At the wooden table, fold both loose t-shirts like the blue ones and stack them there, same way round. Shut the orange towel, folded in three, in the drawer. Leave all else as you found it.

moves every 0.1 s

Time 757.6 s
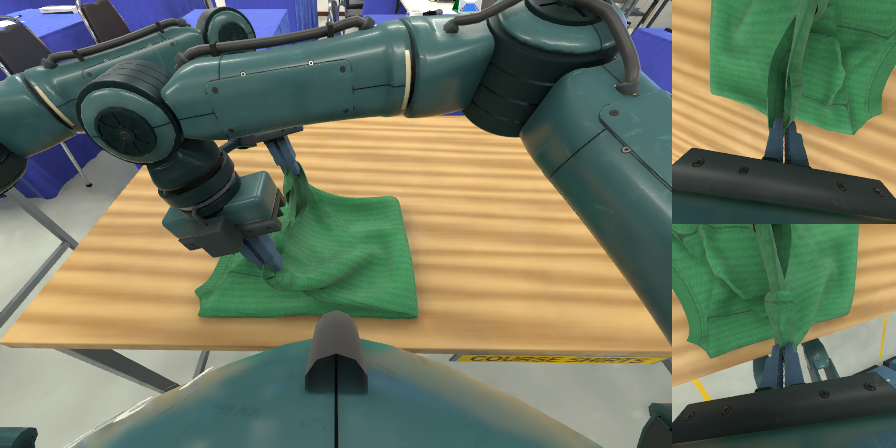C548 R477575303528596499596472501005e538517311 L480578355527596500404527499005e408535308 E500548

B500515500
B500511500
B500508500
B500505500
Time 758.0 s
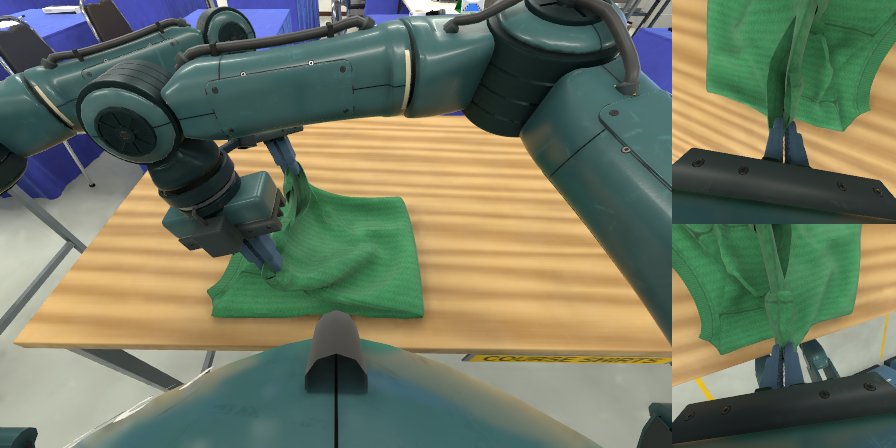C548 R477575303528596499596472501005e537517311 L480578355527596500404527499005e407535308 E500548

hold
hold
hold
hold
hold
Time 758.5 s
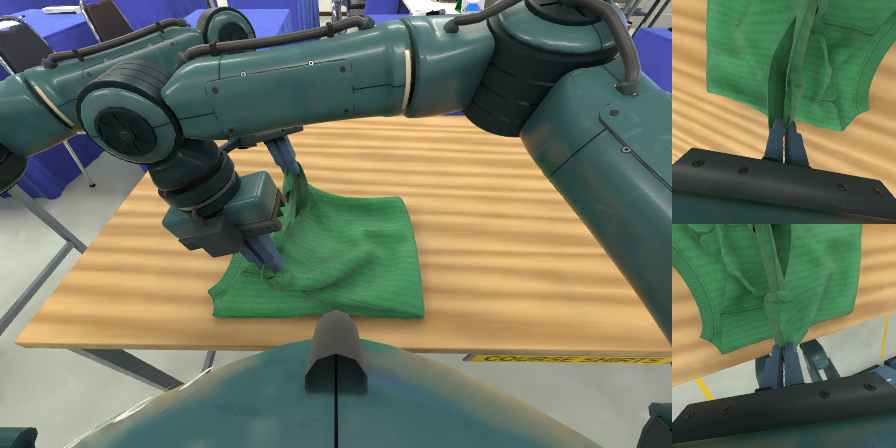C548 R477575303527596499596473501005e537517311 L480578355527596500404527499005e407535308 E500548

R501500500 L501500500 B500501500
R503500500 L503500500 B500503500
R505500500 L505500500 B500505500
R507500500 L507500500 B500507500
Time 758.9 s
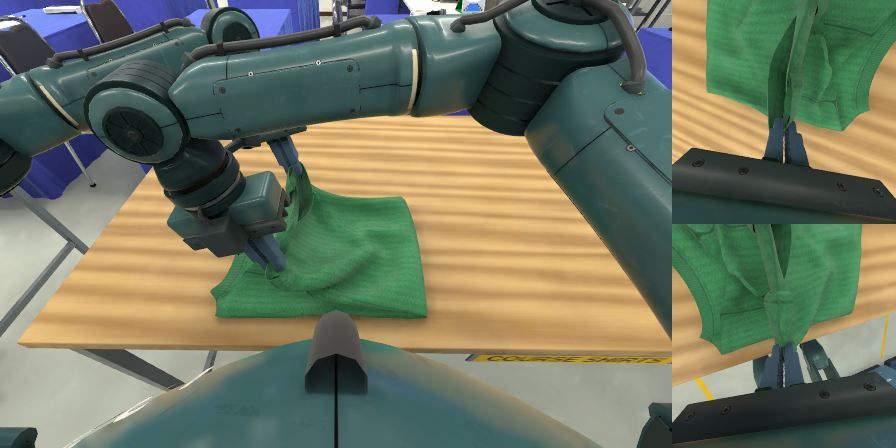C548 R478575303527596499596473501005e538517312 L481578355527596500404527499005e408535308 E500548

R509500500 L509500500 B500509500
R511500500 L511500500 B500511500
R512500499 L512500500 B500513500
R514500500 L513500500 B500514500
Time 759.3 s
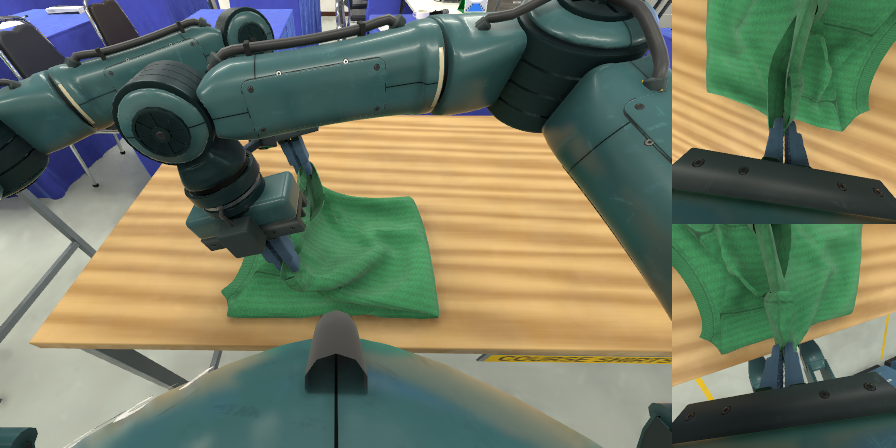C548 R483575303527596499596473501005e543517313 L485578355527596500404527499005e411535310 E500548

R515500500 L514500500 B500515500
R515500500 L515500500 B500515500
R515500500 L516500500 B500515500
R515500500 L515500501 B500515500
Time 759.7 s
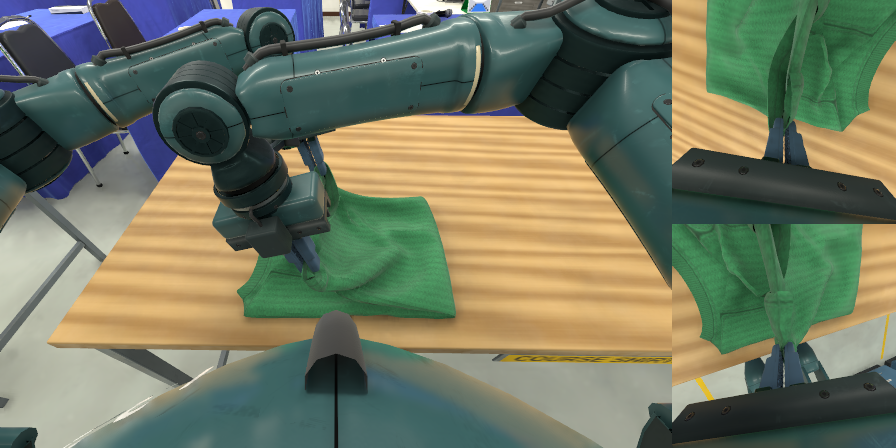C548 R490575303527596499596473501005e550517313 L493578355527596499404527499005e417535312 E500548

R515500500 L515500500 B500515500
R514500499 L514500500 B500514500
R513500499 L513500500 B500513500
R512499500 L511500500 B500511500
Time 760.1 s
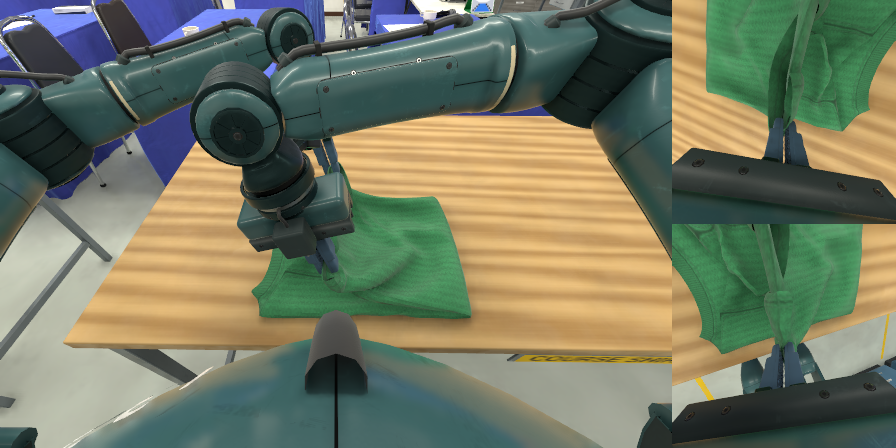C548 R496575303527596499596473501005e556517314 L499578355527596500404527499005e422535313 E500548

R510499500 L509500500 B500509500
R507500500 L508500500 B500508500
R505500500 L506500500 B500506500
R503500500 L503500500 B500503500
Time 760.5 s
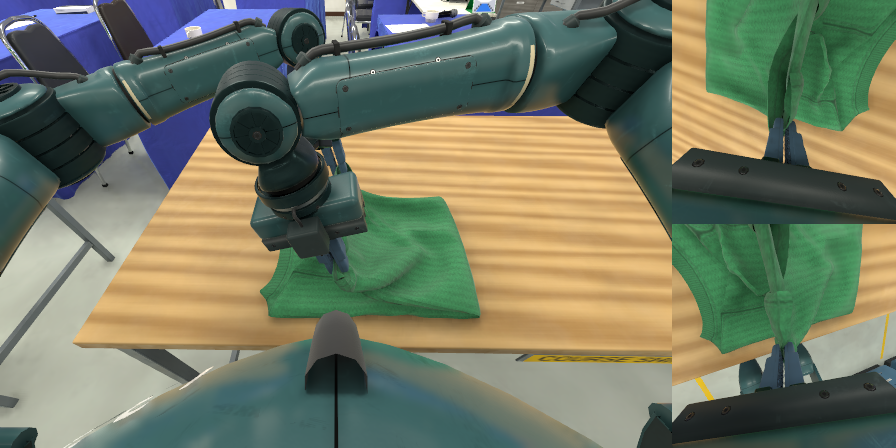C548 R499575303528596499596472501005e559517314 L502578355527596500404527499005e425535314 E500548

R502500500 Le500497500
hold
hold
L500500500
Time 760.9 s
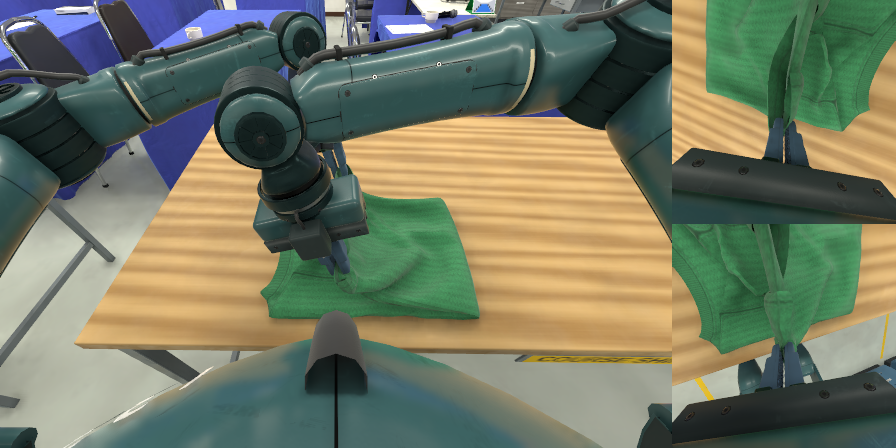C548 R499576303527596499596473501005e559517314 L502579355527596500404527499005e424535314 E500548

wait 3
L500500500
R499501500 L499501500
R494503500500500498500e490492498 L495503500500500497500
R490505500500500496500e481489497 L491505501500500495500
R488506501500501495500e478492497 L489506501500501494500
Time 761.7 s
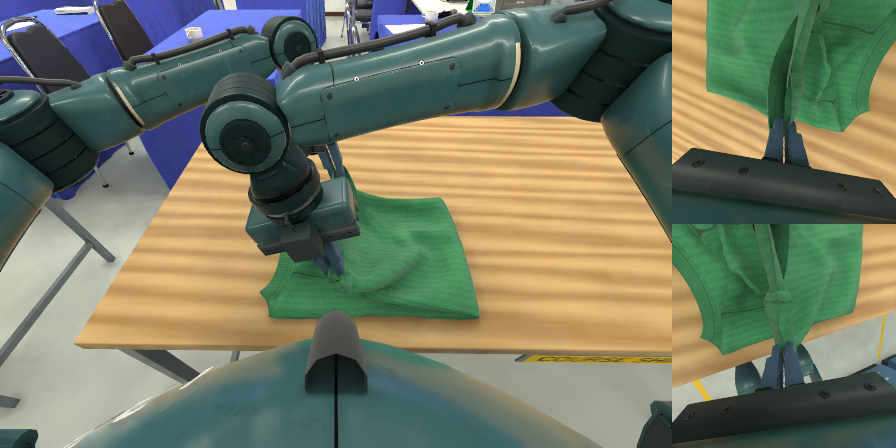C548 R497577303530595499595470501005e555515313 L500580355530595500405530499005e421537313 E500548

R489507501500501495500e479498498 L491506501500501494500
R490507501501500495500e480503499 L491507501500500495500
R490508500501500495500 L491507501500500495500
R489508500500500496500 L491508501500501494500
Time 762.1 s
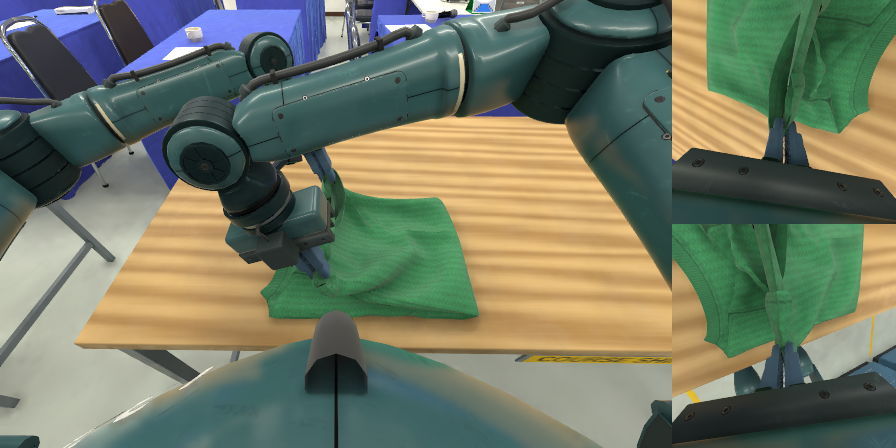C548 R492581303537593500593463500005e545516313 L496583355538593500407538500005e415541311 E500548

R490508500500500496500 L492509501501501494500
R491509500501500496500 L492509501500500494500
R491509500501500496500 L492508500500500494500
R491510501500500496500 L492509500500500494500
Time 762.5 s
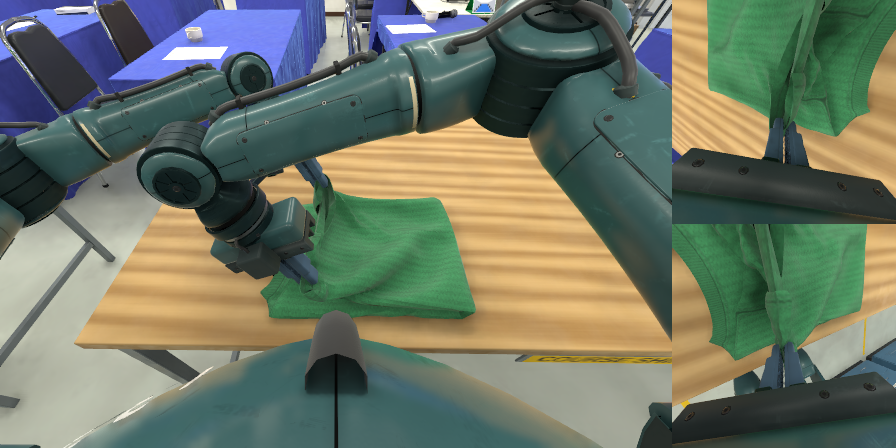C548 R488585303543590500590457499005e538518312 L492587356546589499411546501005e409545308 E500548

R491510501500500496500 L492510501500500493500
R492510500500500496500 L493511501500500493500
R492511500500500496500 L493510500500500494500
R492512500500500496500 L493511500500500494500
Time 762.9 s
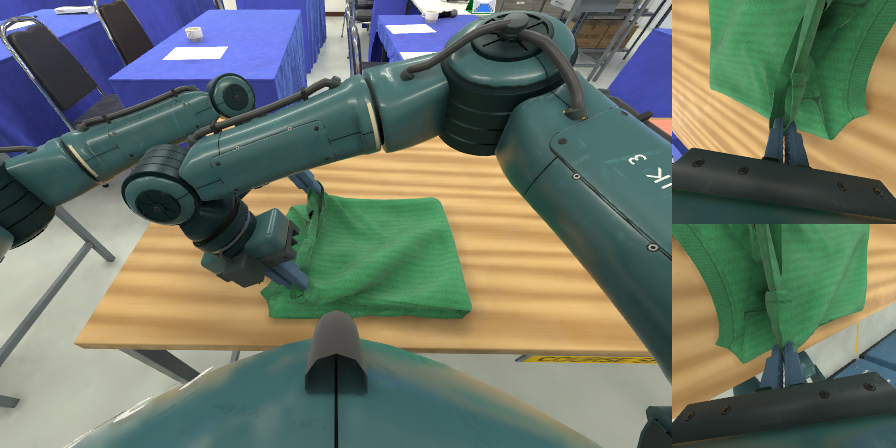C548 R485589303548588500588452499005e531522310 L490591356554584500416554501005e404551305 E500548

R493510500500500496500 L494511500500500494500
R496506500
L499501500500500499500
hold
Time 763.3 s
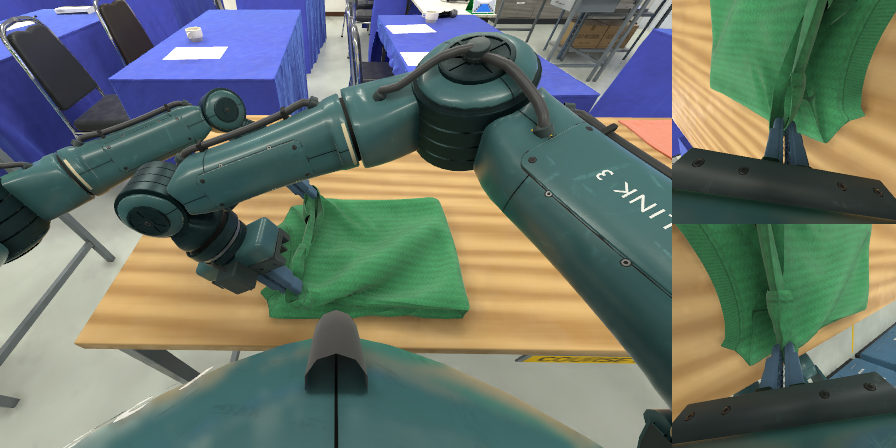C548 R482592303551586500586449499005e527524309 L488594356559581500419559501005e402554303 E500548

hold
hold
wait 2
R497501500500500501500 L496501501500500498500
R493502499500500502500 L492502501500500497500
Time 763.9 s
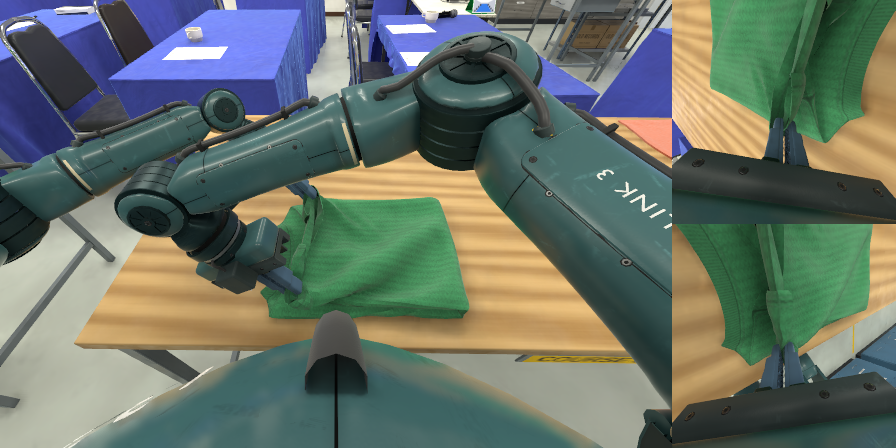C548 R482592303551586500586449499005e527525309 L487594356559580499420559501005e401554302 E500548

R491502499500500502500 L490503501500500497500
R492503499500500503500 L490503501500500497500
R492504499500500503500 L491504501500500497500
R493505500500500503500 L491505501500500497500
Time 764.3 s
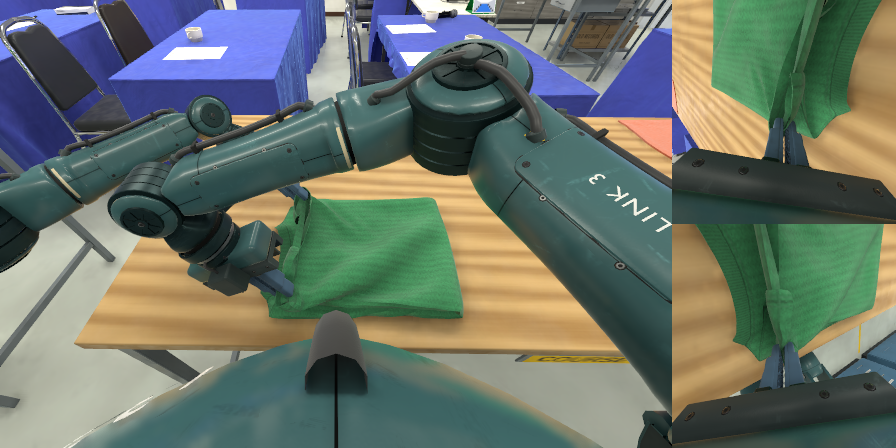C548 R479594303548588499588452499005e525526309 L483596356562578499422562501004e398556300 E500548

R493506500500500502500 L492505500500500497500
R494507499500500502500 L492506500500500497500
R494508499 L493507500500500497500e495501496
R494509499500500501500 L494507500e496502496
